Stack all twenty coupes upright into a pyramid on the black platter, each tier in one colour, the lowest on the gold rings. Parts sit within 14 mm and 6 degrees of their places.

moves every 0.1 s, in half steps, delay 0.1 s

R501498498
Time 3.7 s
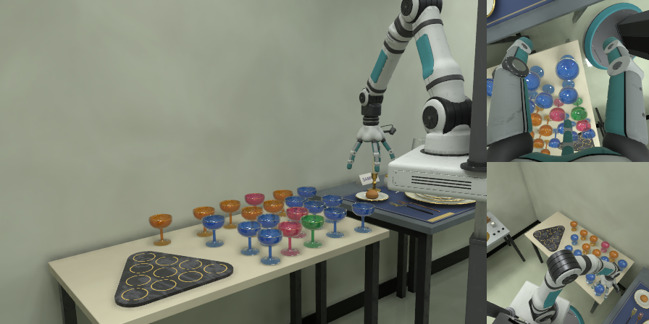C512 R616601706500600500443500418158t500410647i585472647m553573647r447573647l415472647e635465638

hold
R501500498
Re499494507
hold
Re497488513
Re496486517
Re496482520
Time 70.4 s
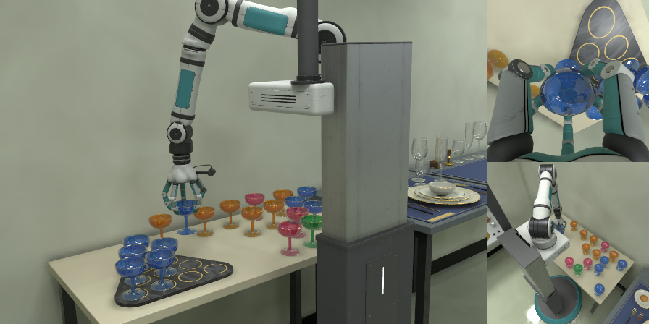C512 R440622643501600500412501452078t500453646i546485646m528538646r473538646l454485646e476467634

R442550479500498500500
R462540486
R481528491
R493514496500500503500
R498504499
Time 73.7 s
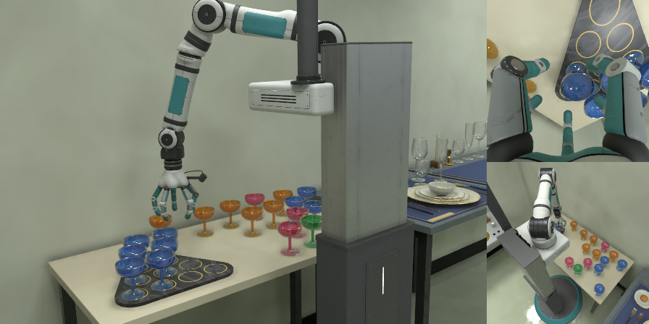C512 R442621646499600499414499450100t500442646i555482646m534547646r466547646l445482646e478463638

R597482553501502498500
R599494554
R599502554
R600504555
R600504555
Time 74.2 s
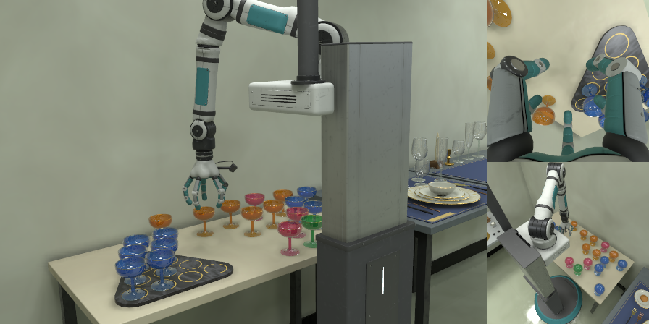C512 R465620660500600500413500450101t500441646i555482646m534547646r466547646l445482646e484458649

R600504555
R599504554
R597504553
R594504553
R594504553
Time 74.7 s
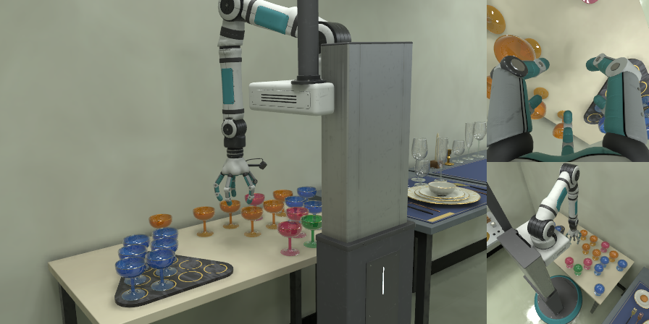C512 R491621674500600500413500451101t500441646i555482646m534547646r466547646l445482646e495457668

R595506556
R598506555
R599508554500502500500
R599508554
R598506555
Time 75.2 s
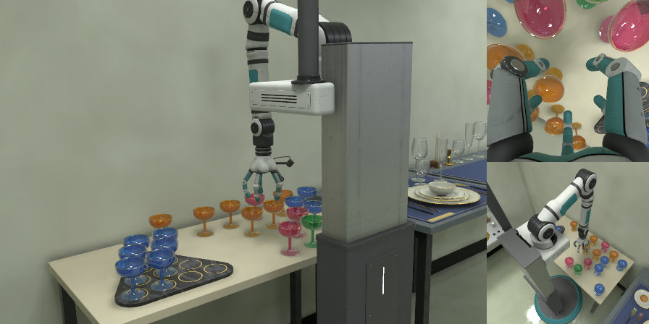C512 R519624690500600499413499451101t500441646i555482646m534547646r466547646l445482646e520459690

R598506555
R598508555
R597512553
R594516553
R592522553
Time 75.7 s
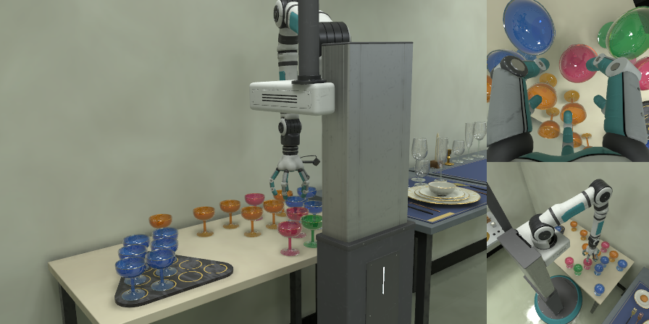C512 R544627705500600499413499451101t500441646i555482646m534547646r466547646l445482646e546463700

R587528552
R575530544
R561526537
R540518527
R524512515
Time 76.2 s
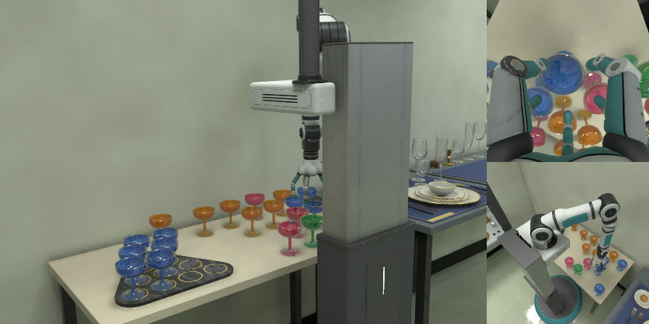C512 R562634715500600499413500451101t500441646i555482646m534547646r466547646l445482646e560470703

R510506506
hold
hold
hold
hold
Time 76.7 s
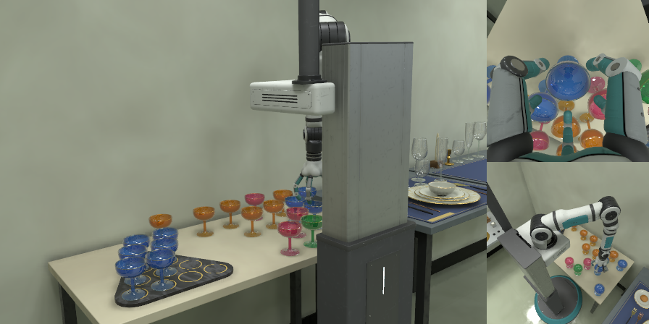C512 R564636717500600499413500451101t500441646i555482646m534547646r466547646l445482646e563472704

hold
R498498499
hold
hold
R500498497
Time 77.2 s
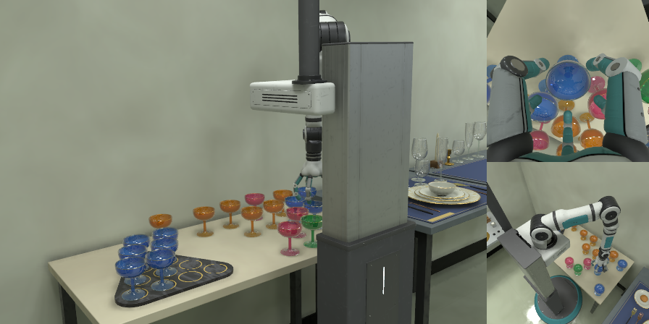C512 R563635717500600499413500451101t500441646i555482646m534547646r466547646l445482646e563472704

hold
R500500497t500502500i499500500m500499500r501499500l501501500
R501518496t500504500i495501500m497496500r503496500l505502500
R501538496t500501500i499500500m500499500r501499500l501501500
R503542497t500501500i499500500m499499500r501499500l501500500
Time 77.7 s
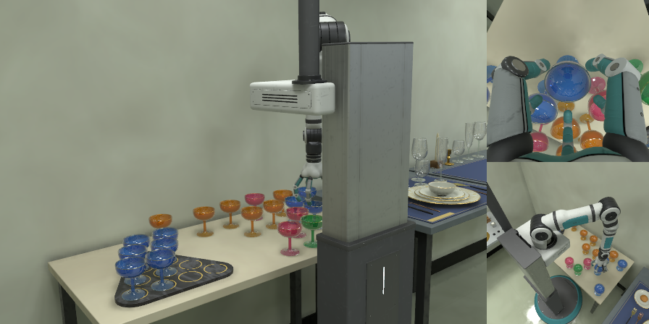C512 R563640716500600499413500451096t500444646i553483646m533545646r467545646l448483646e563476704

R501534498t500506500i493502500m496494500r504494500l507502500
R501520498t500501500i499500500m500499500r500499500l501500500
Rt500503500i496502500m497496500r503496500l504501500
Rt500498500i502500500m501502500r499502500l498499500
Rt500501500i499501500m499499500r501499500l501500500
R500498497t500504500i496501500m498497500r502497500l504501500
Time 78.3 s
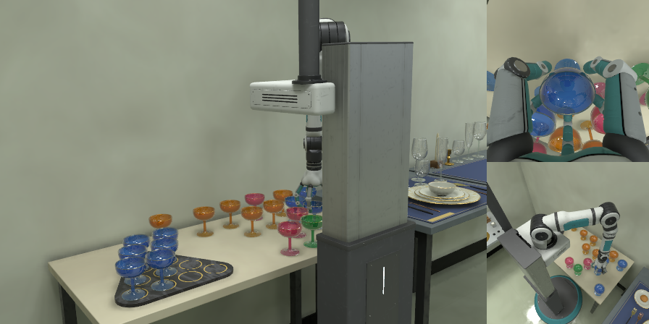C512 R564645716500600499413500451090t500446646i550484646m531543646r469543646l450484646e563481705

Rm497496500
Rt500505500i495501500m497496500r503496500l504502500
Rt500500501i499500500m500499500r500499500l501500500
Rt500505500i492503499m495493499r505493499l508503499
Rt500512497i484505496m490486496r510486496l516505496
Rt500517496i478507494m486481494r514481494l522507494
R501496498
R501486498t500515496m487483494
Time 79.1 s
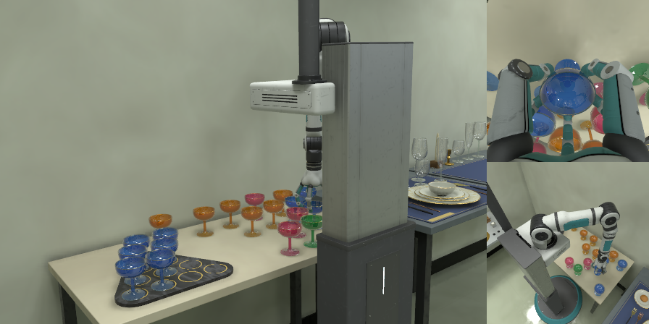C512 R563645716500600499413500451080t500451646i545485646m528538646r472539646l455485646e563481705

R501474498
R498450499i480507494
R497426497l521506494
R491406495
R484398491500502500500
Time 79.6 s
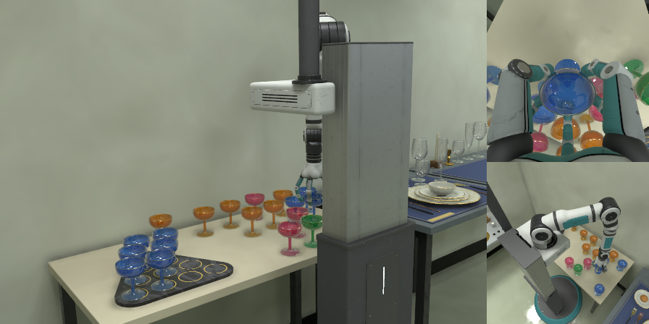C512 R563632716500600500413500451080t500452646i544485646m528538646r472538646l455486646e563466702

R466400487
R449410482
R430430474500502500500
R414448468
R402466463500502500500
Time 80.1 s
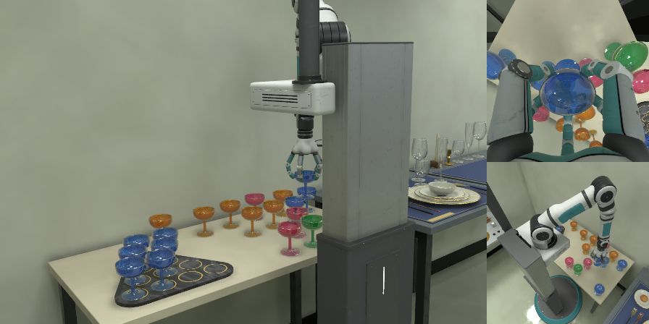C512 R550610712500600500412500453080t500452646i544486646m528538646r472538646l455486646e550446693

R398478462
R399488460500504500500
R401494459m486484494r513483494l521505494
R399498458499504502500
R399500458499504502500
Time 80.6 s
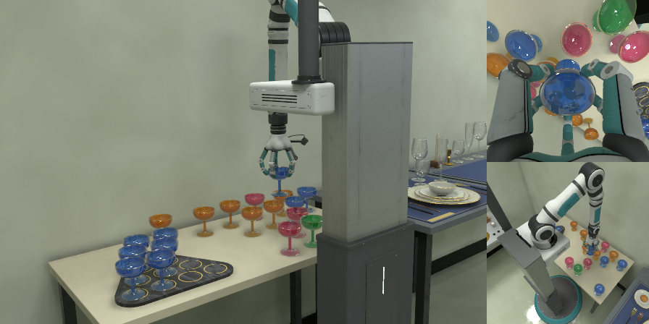C512 R526606703500600500411501455080t500452646i544486646m528538646r472538646l455485646e532443687

R399504458500504500500
R399506458500504500500
R398504459499506502500
R399504460
R400504463500504503500
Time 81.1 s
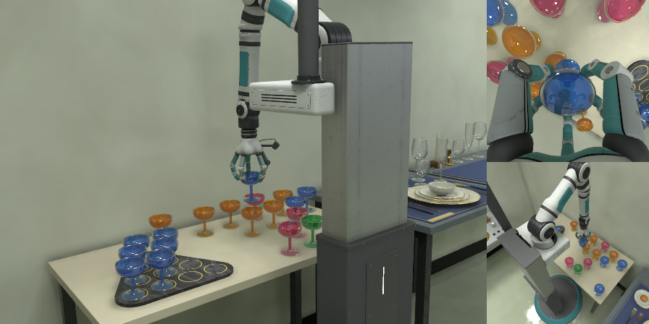C512 R499607691501600500409501458080t500452646i544486646m528538646r472538646l455485646e511445676

R400504463500504500500
R400504463500506500500
R400504463
R400506463500504503500
R400506463500506503500
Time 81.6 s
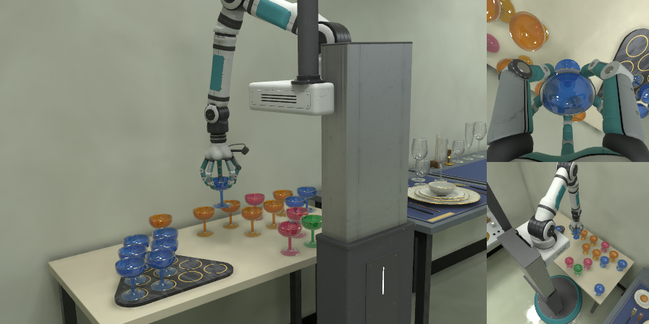C512 R471609681501600500407501462080t500452646i544486646m528538646r472538646l455485646e496449663

R400508463
R398510465499504502500
R400512466499504502500
R400512466499504502500
R401514464500504503500
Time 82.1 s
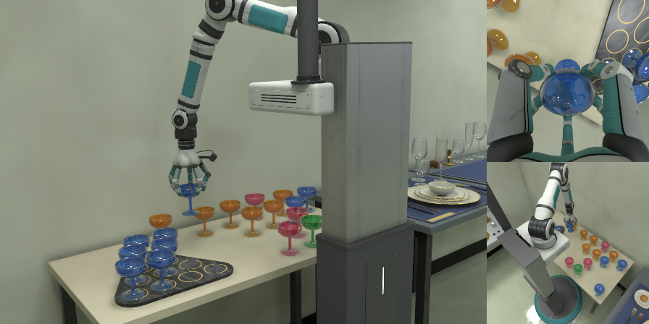C512 R443612672501600500406501466080t500452646i544486646m528538646r472538646l455485646e485458652

R402518463502504501500
R408528460
R413536454499502502500
R428546446499502502500
R440552440500502503500
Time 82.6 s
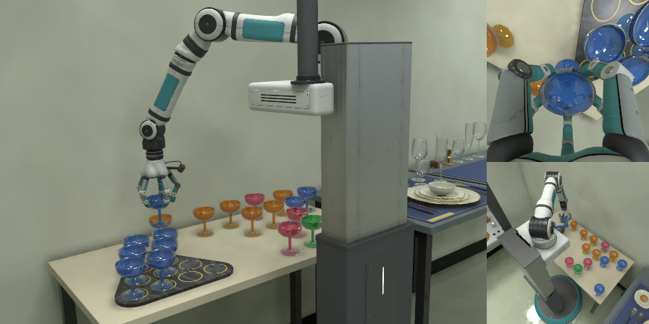C512 R415621659501600500405501469080t500452646i544486646m528538646r472538646l455485646e475480641

R458552445500502503500i480505494r514483494
R471544457
R484532473
R492520485
R497508495
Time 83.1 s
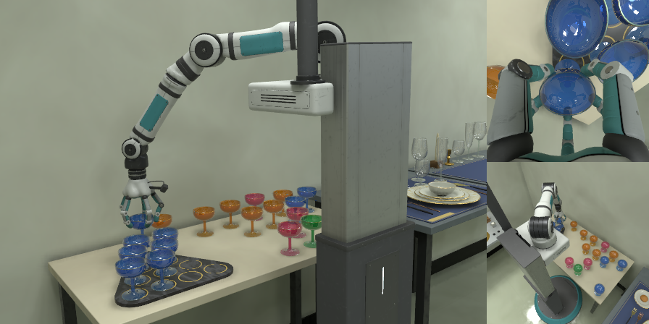C512 R406633648500600500405500470080t500452646i544485646m528538646r472538646l455485646e473495634

hold
R501496498
R503496500500502500500
R503496500
hold
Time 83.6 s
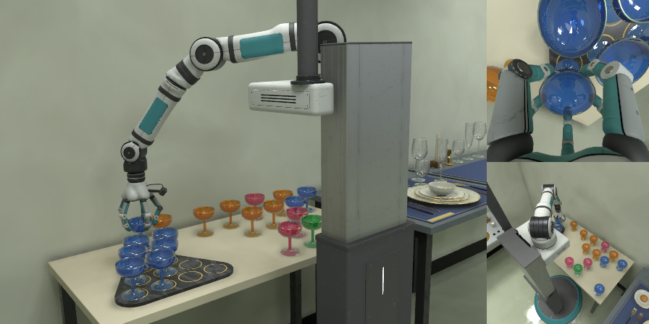C512 R405634647500600500404500471080t500452646i544485646m528538646r472538646l455485646e473495634

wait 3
R506496500
hold
hold
Rr514484494l522504494
hold
R503504500
R504518498
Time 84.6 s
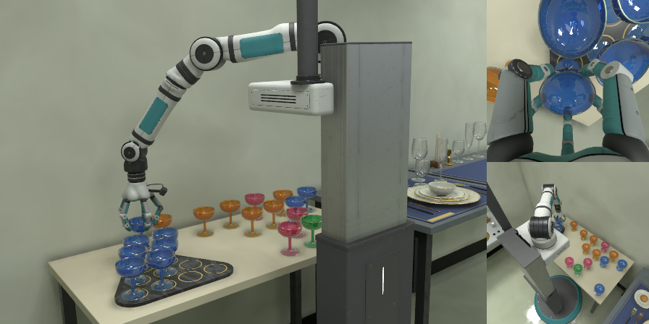C512 R406634648500600500404500471080t500451646i544485646m528538646r472538646l455485646e473496634

R504530498
R504528498
R503518500
R503510500
R504506498t500508499i489503498m492491498r508491498l512503498
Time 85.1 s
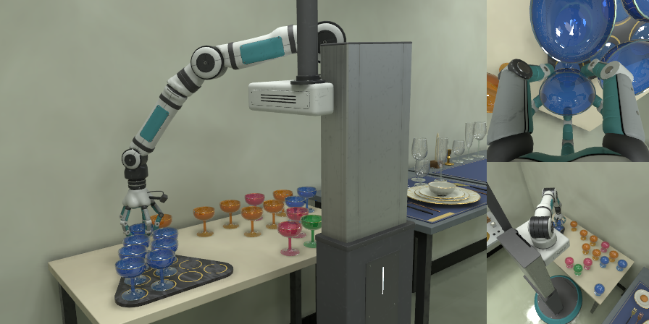C512 R406641647500600500404500471080t500451646i544485646m528538646r472538646l455485646e473503634

Rt500501500i499500500m499499500r501499500l501500500
Rt500499500i501500500m500501500r500501500l499500500
Rm500501500
Rt500499500r500501500
Ri501500500m500501500l500499500
Rt500497500i503499500m502502500r498502500l497499500
Rm502503500r498503500l497499500
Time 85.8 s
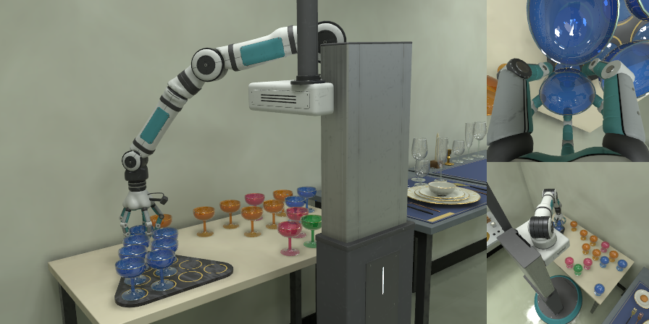C512 R406642647500600500404500471084t500449647i546485646m529540647r470540646l452485646e474503634

Rm501502500r499502500
Rt500500499i502499500m501502500
R503492500t500501500m501501500
R503482500t500501500
R504468501t500500501
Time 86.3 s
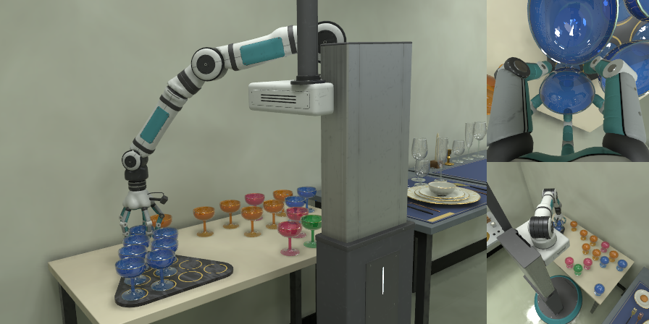C512 R406640647500600500404500471089t500447646i550484646m531543646r469542646l450484646e473501634

R507456501
R516444509t500497500i503499500m502503500r498503500l497499500
R535436520t500495500i506498500m503504500r496505500l494498500
R556434533500498500500m503504500
R574440543t500497500r498503500
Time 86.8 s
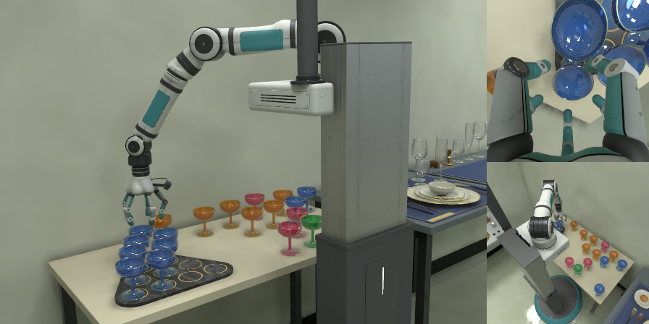C512 R412626651500600500404500471098t500443647i554482646m533546647r466546646l446482646e474482637

R586452551l499500500
R593468554
R595482556
R596494557
R596502557
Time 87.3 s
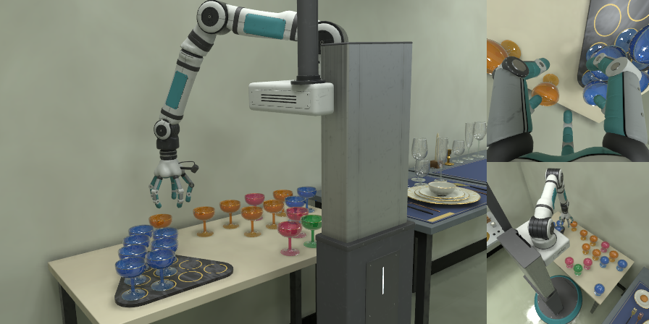C512 R433619664500600500405500470100t500442647i555482646m534547646r466547646l444482646e479468646

R596506557500498500500
R596504557
R595502558
R596502557501500498500
R596504557501498498500
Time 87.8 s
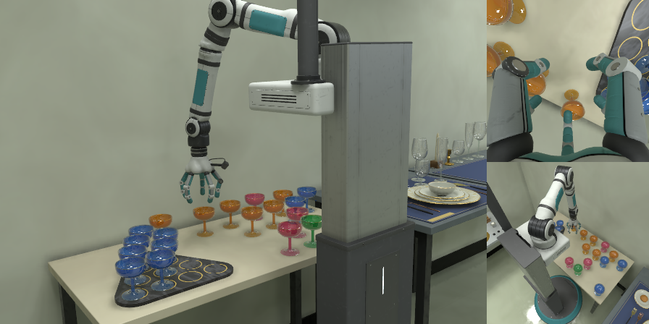C512 R461620682500600500405499469100t500442647i556482646m534547646r466547646l444482646e490462663

R596504557
R598504558
R596504557
R596506557500498500500
R596508557
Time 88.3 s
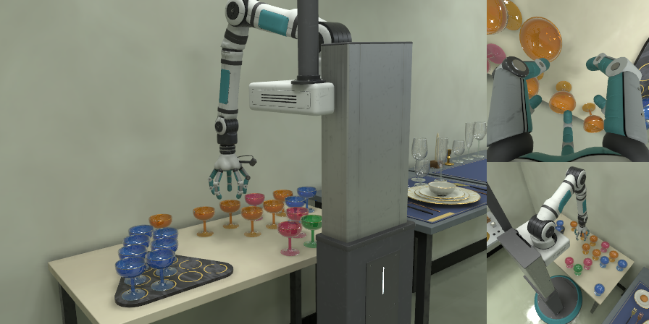C512 R485622697500600500405499468100t500442647i556482646m534547646r466547646l444482646e503461679

R596508557
R596506557
R596506557501498498500
R596506557
R595506558
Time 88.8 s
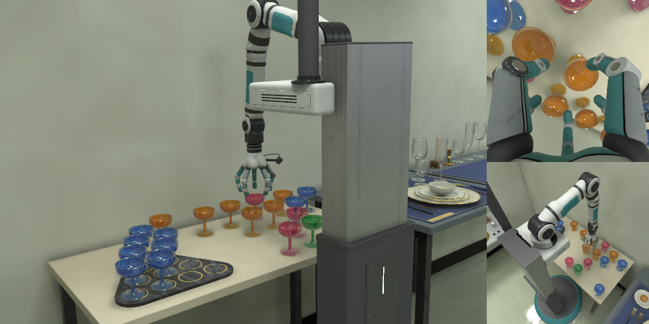C512 R508624711500600500406500467100t500442647i556482646m534547646r466547646l444482646e518462690

R595510558
R595516556
R593520554
R590526555
R581530547500498500500
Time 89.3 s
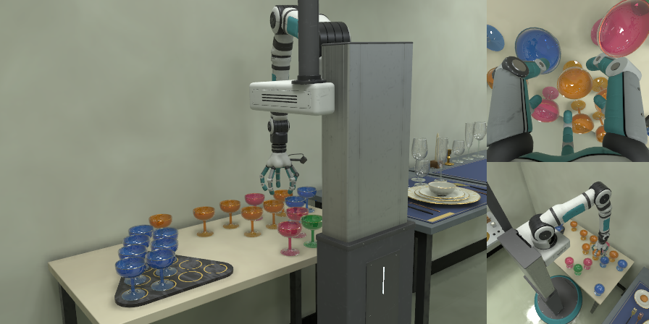C512 R535629729500600500406500467100t500442647i556482646m534547646r466547646l444482646e541469701

R567528539
R549522529
R531516516
R518508507
R506502502
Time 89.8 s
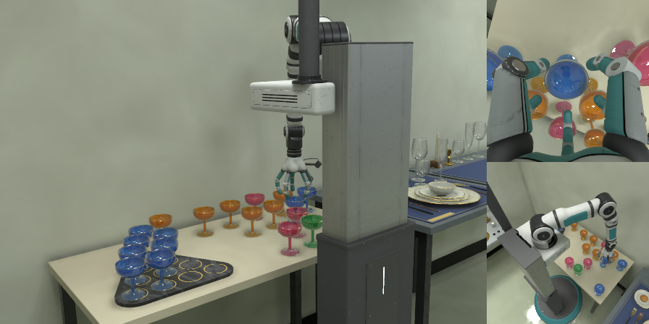C512 R546635735500600499406499466100t500442647i556482646m534547646r466547646l444482646e550475704

hold
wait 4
R500498497
hold
hold
hold
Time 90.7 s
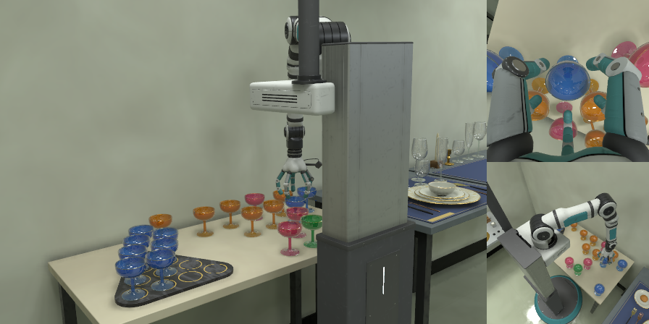C512 R547635736500600499406500466100t500442647i556482646m534547646r466547646l444482646e550476704

R498522499t500501500i498501500m499498500r501498500l502501500
R498542499501500498500t500505500i492503500m496494500r505494500l508502500
R500546497t500503500i497501500m498497500r502497500l503501500
R500532497t500504500i495502500m497495500r503496500l505502500
R500518497t500501500i501500500m500501500r499501500l499500500
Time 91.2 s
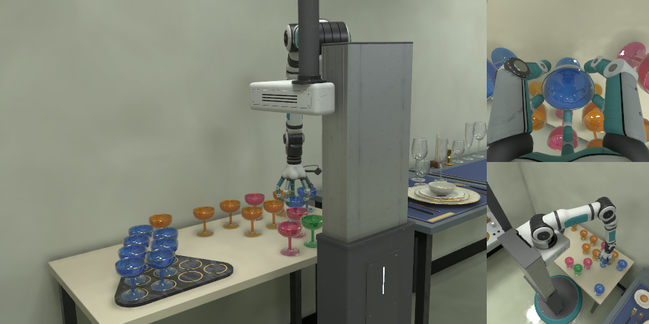C512 R546644736501600500406500466092t500445647i551483646m531543647r469543646l449483646e550484705

hold
Rt500499500r499501500
Rt500502500i498500500m499498500r501498500l502500500
Rt500505500i495501500m497496500r503496500l505501500
hold
Rt500505500i495502500m497496500r503496500l505502500
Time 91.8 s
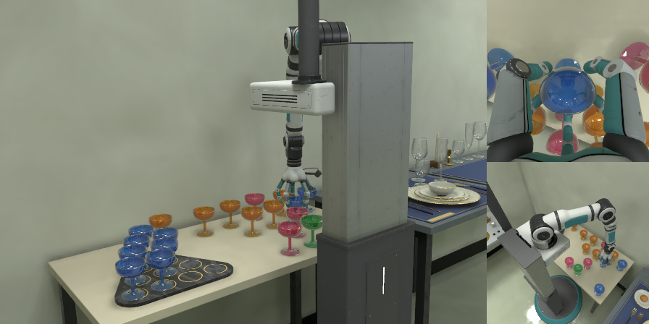C512 R546645736501600500406500466087t500449647i549484646m530542647r470542646l451484646e550485705

Rt500504500i501500500m498496500r503496500l504502500
Rt500506499i492503499m496493499r505494499l508503499
Rt500511497i484505496m491487496r509487496l516505496
Rt500516496i476508494m486482494r513482494l522507494
R501496498t500515496i478507494
R501486498
R503470497i480506495m489483495r511484495l520506495
